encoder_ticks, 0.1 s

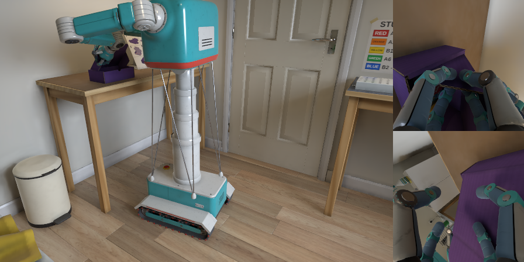R joints 67 31 -53 76 -84 54 35, 564 7 955, 13 76 -64, -97 -5 -26, 67, tips 0 -40 123, 40 0 123, 0 41 124, -40 0 124. L joints 73 42 -83 122 -162 82 142, 500 88 921, 80 -13 -59, 52 65 56, 8, tips 0 11 123, 13 0 124, 0 -11 123, -11 0 122. Torso joints 426. Base. Camera -653 1260 1133, 39 -84 -38, -91 -42 0
2812,2406,1447,2915,1091,2668,2443,67,0,-40,123,40,0,123,0,41,124,-40,0,124,2876,2522,1109,3435,210,2980,3659,8,0,11,123,13,0,124,0,-11,123,-11,0,122,426,0,0,2048

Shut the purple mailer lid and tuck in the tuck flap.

2809,2408,1444,2921,1086,2665,2447,74,0,-40,123,40,0,123,0,47,124,-40,0,124,2885,2531,1103,3458,217,2992,3655,34,0,27,123,28,0,123,0,-26,123,-31,0,122,425,0,0,2048
